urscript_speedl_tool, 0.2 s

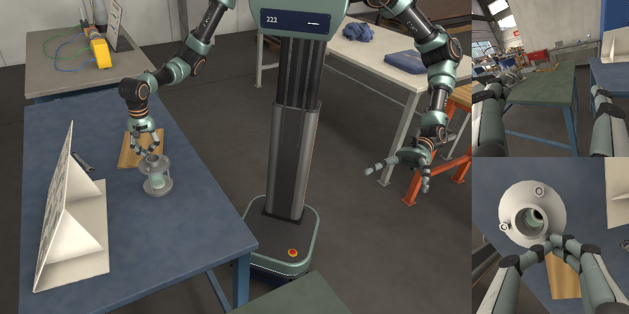R -311 675 930, 0 100 0, -100 0 -8, 0, tips 0 -4 141, 12 7 145, -12 10 146. L 420 561 659, -71 7 -71, -66 28 69, 126, tips 0 75 145, 12 -74 147, -12 -74 147. Base. Camera 808, 0 60 80, 100 0 0

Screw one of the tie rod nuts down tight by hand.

speedl(in_tool([0.000, 0.015, 0.002, 0.00, -0.01, -2.10]), a=5) # right
rq_move(255) # right
set_thumb([0.000, -0.050, 0.028]) # right
set_index([0.000, 0.013, 0.008]) # right
set_middle([0.000, 0.000, 0.000]) # right
speedl(in_tool([0.001, 0.001, 0.001, 0.00, 0.00, 0.00]), a=5) # left
rq_move(0) # left
set_thumb([0.000, 0.000, 0.000]) # left
set_index([0.000, 0.000, 0.000]) # left
set_middle([0.000, 0.000, 0.000]) # left
set_base([0.000, 0.000, 0.00])
